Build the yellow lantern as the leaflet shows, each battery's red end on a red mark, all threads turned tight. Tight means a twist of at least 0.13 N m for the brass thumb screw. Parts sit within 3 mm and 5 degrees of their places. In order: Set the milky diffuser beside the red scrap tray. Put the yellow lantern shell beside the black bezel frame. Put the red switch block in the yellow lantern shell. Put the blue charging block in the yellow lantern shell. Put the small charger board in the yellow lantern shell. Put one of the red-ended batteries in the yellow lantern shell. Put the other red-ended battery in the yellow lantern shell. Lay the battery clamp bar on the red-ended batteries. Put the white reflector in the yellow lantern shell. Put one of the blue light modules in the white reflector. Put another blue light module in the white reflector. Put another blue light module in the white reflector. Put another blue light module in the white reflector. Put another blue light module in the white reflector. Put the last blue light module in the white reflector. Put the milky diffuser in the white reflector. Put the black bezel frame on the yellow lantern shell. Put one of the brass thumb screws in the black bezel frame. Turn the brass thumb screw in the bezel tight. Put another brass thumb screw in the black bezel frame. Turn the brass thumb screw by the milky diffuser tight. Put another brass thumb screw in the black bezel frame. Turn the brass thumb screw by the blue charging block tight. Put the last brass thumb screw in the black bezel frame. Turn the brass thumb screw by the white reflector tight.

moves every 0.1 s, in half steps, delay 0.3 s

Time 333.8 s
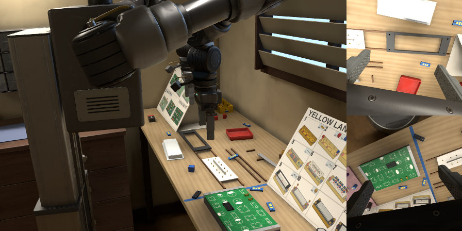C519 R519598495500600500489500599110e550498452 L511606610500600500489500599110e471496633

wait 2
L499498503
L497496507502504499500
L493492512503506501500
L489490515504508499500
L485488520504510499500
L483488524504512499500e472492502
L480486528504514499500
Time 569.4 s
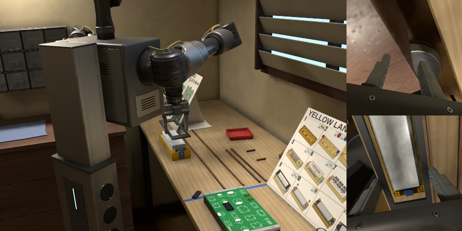C519 R495639600500600500596500527079e549544602 L429637670500600500590500456047e382543699

hold
hold
hold
R500502500
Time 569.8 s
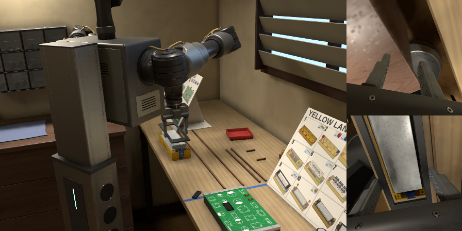C519 R495641600500600500596500527079e549545602 L430637670500600500590500456047e382543699

R498506501
R498510501
R498512501
R500512500
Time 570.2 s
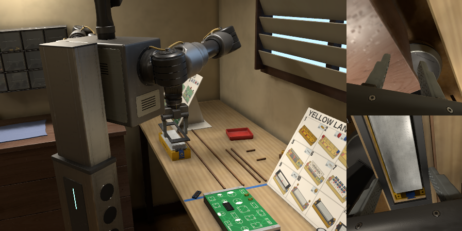C519 R495642600500600500596500527079e549546602 L429637670500600500590500456047e382543699

R500510500
R500510500
R500510500
R500512500
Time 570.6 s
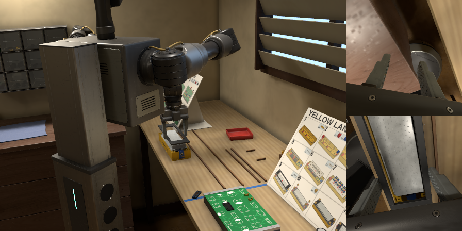C519 R494644600500600500596500527079e548548602 L429637670500600500590500456047e382543699

R502510499
R502510499
R500508500
hold
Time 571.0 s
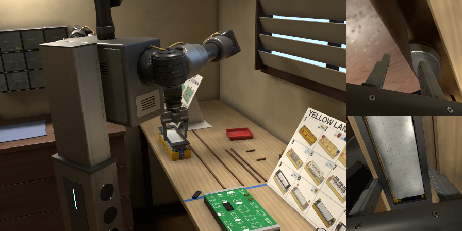C519 R494646600500600500596500527079e548550602 L429637670500600500590500456047e382543699

R499502498
R500502500
hold
R500504500
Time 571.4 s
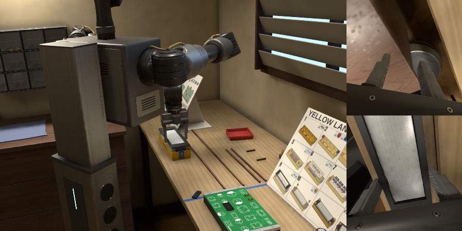C519 R494647600500600500596500527079e549551602 L429637670500600500590500456047e382543699

R499506498
R499510498
R500512500
R502512499
